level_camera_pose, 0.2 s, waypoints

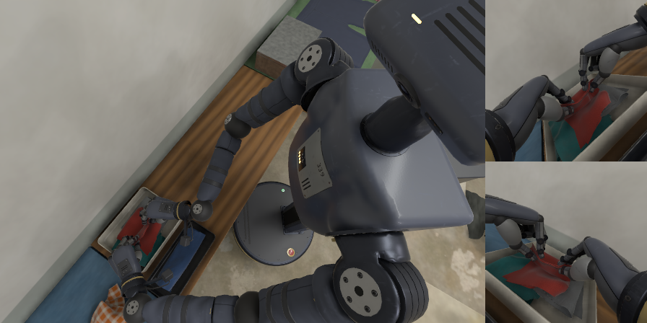R -286 811 98, -59 79 -18, -80 -55 25, 0, tips 16 39 126, 25 50 125, 9 51 127, -10 43 56, -22 41 51. L -318 813 31, -20 82 53, 52 55 -65, 0, tips 16 -37 125, 24 -50 126, 8 -49 126, -10 -43 56, -22 -42 51. Base. Camera 876, 6 92 38, 100 -7 0
R429703274441579482420445525000t500500500i500500500m500500500r500500500l500500500 L421703258480582553552555435000t500500500i500500500m500500500r500500500l500500500 B500500500

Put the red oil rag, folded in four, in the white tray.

Rt502526489i495490496m496486492r499500500l501499501 L421704258480582553552555435000t502474489i496513495m497510494
